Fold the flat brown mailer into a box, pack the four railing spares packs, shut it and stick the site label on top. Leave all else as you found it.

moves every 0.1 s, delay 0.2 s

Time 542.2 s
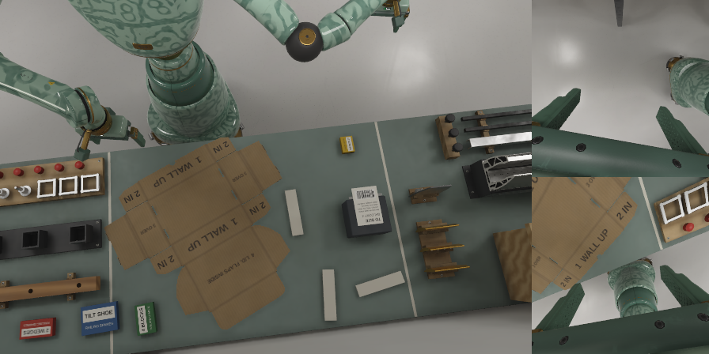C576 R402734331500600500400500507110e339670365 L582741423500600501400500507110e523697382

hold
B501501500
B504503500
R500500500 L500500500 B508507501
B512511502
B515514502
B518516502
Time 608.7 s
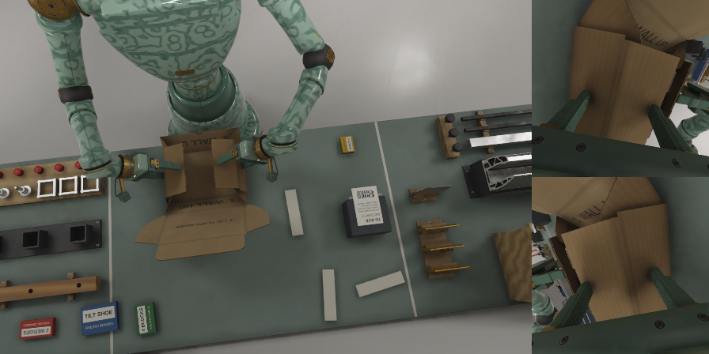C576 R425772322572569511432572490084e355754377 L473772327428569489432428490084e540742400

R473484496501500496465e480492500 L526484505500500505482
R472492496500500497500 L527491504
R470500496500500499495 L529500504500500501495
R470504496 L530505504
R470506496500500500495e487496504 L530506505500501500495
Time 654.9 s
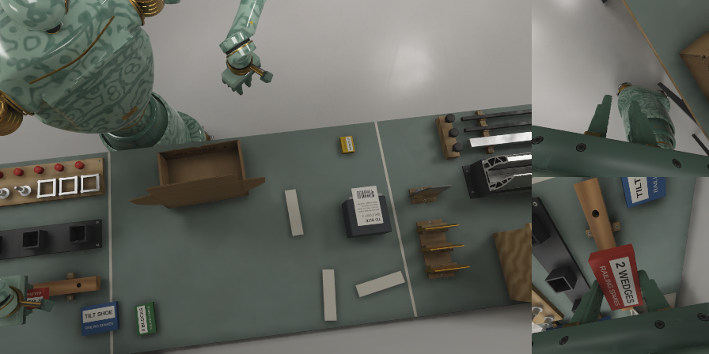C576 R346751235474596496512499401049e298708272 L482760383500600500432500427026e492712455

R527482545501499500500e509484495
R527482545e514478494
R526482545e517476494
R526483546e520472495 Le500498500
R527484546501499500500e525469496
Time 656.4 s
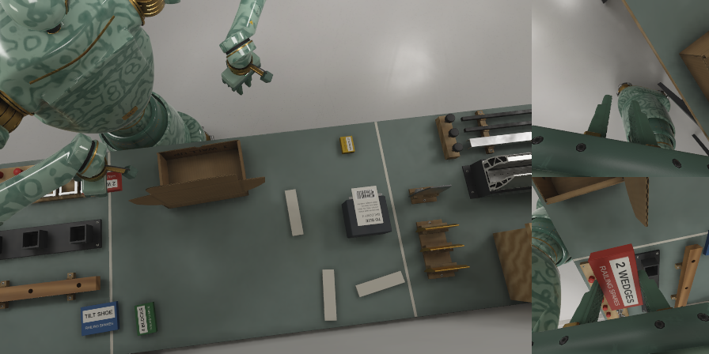C576 R397735306474596495515500401049e350676271 L482759383500600500432500427026e492711455

R543524525
R543528520501499499500
R543530516
R542532513e538533516
R541535511e534539516
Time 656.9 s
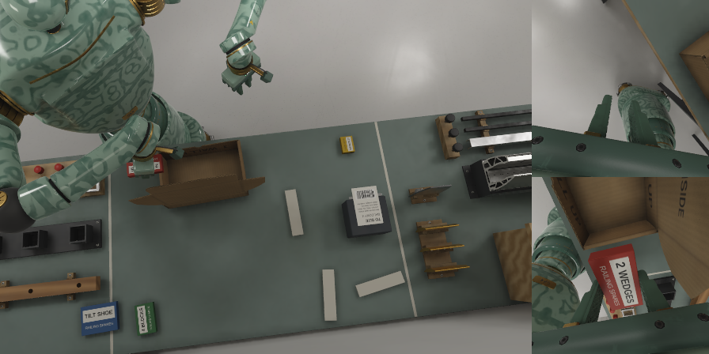C576 R420749318473596496516500401049e377685279 L483760383500600500432500427026e492711455

R534540505
R524545499
R512547497
R504547496
R501543497
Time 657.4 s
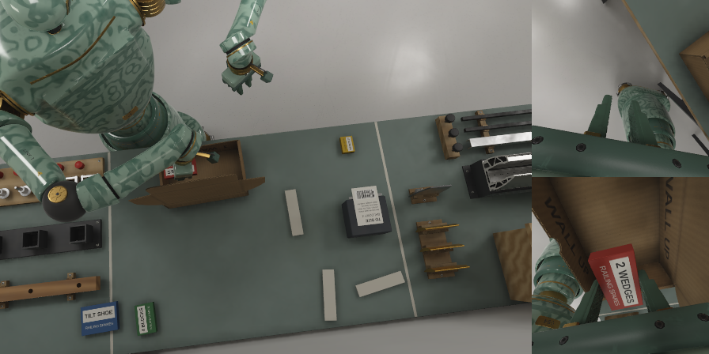C576 R435772320473596496516500401049e389705285 L483759383500600500432500427026e492712455

R501537499
R501527501
R500517501
R499508500
R499503500500500499513
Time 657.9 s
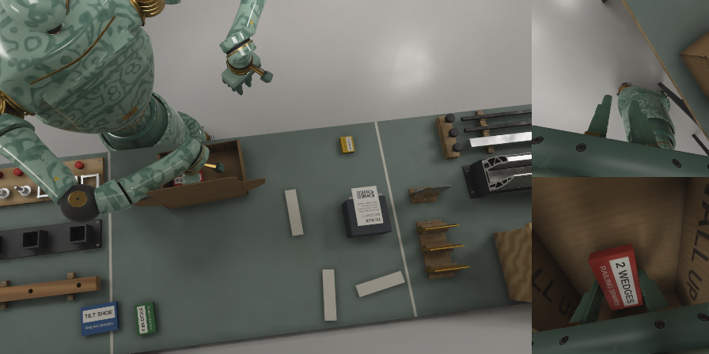C576 R436789320474596496517500401049e389718287 L483760383500600500432500427026e492712455

hold
hold
hold
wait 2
R499476503501500498500
R497453507501500495500e492472488
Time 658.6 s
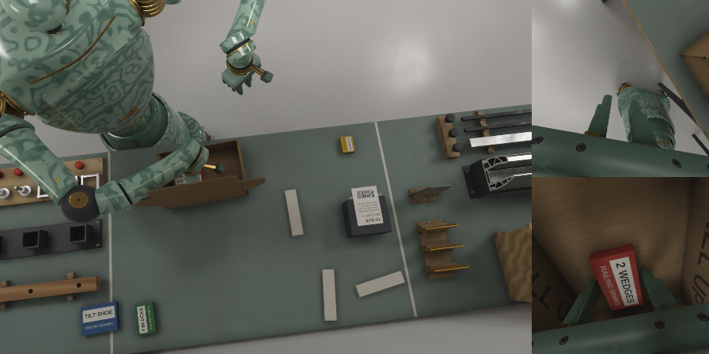C576 R435790319475597496517500401062e389718287 L483760383500600500432500427026e492712455

R492446509501499491500
R486449510502501488500
R474455505501511489500
R463464499500521491500
R457471493500525492500
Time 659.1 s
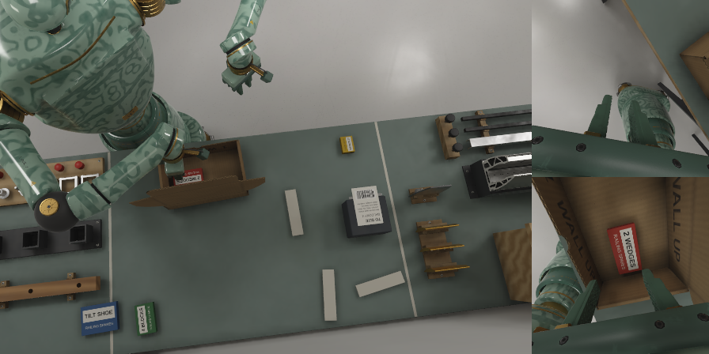C576 R429764323492600498510499400062e379701277 L483760383500600500432500427026e492712455

R454475487501525493500e448478478
R457483476501519496500e443489479
R461491465500513498500e440498482
R468498457500507499500
R473503451499504500500
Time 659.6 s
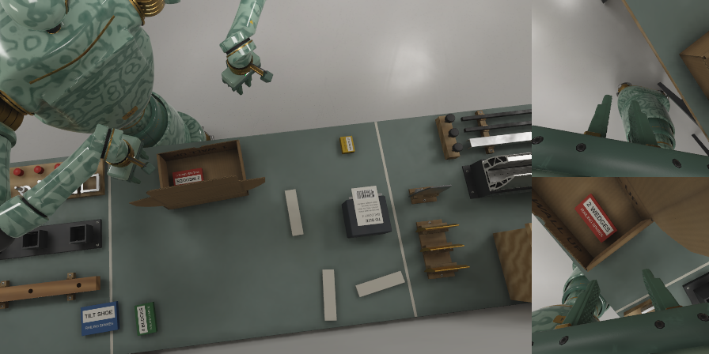C576 R406753313504600499472501404062e350692266 L482760383500600500432500427026e492712455

R478506449499503500500
R483507448499503500500
R489507446500504501500
R496507445500504501500
R505507446499504500500
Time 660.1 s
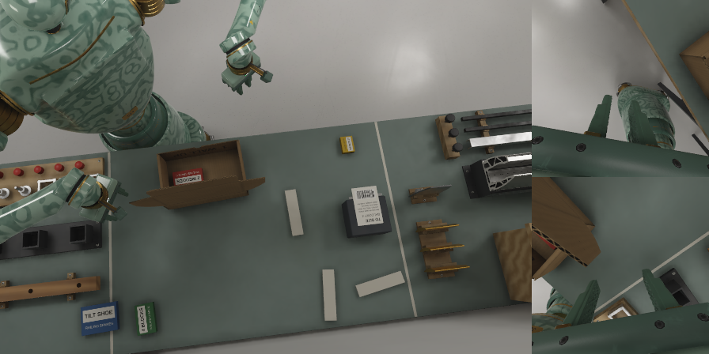C576 R396756285504600499465501406062e324699264 L482759383500600500432500427026e492711455

R511506445499504500500
R515506447499504500500
R517506448499506500503
R516505452498512499500
R513504456496519497507
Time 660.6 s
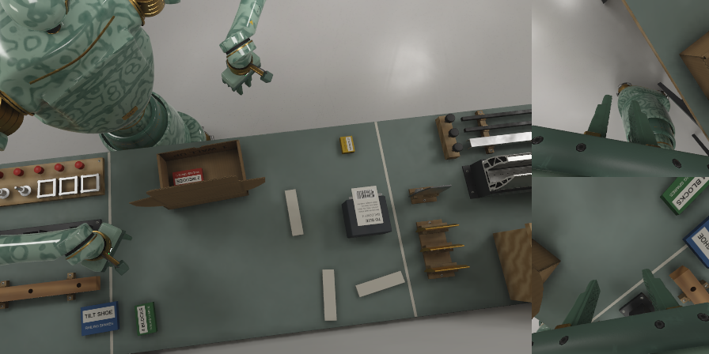C576 R401760256504600499457501410065e328703263 L483759383500600500432500427026e492711455

R509503460494526496500
R508502462493531495506
R507501463492532495500
R506501463492533495507
R506501463493534494500
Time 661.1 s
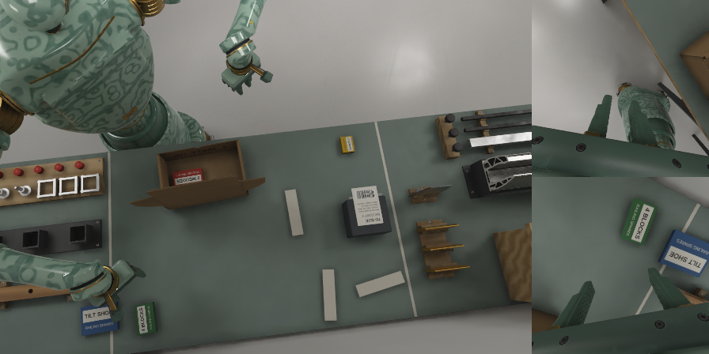C576 R407762233507599487419497441078e334703263 L483759383500600500432500427026e492711455

R505501466493531494500
R503500480495519497500
R501499493
R500499499499501499500
hold
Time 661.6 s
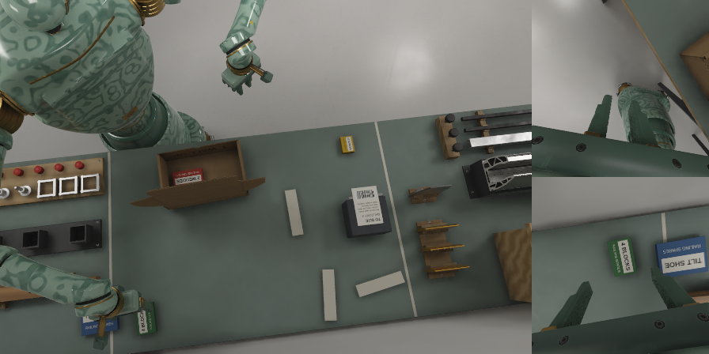C576 R409762220505597475402499480085e340704263 L483760383500600500432500427026e492711455

hold
R500518496
R500536491
R500542489
R500539491
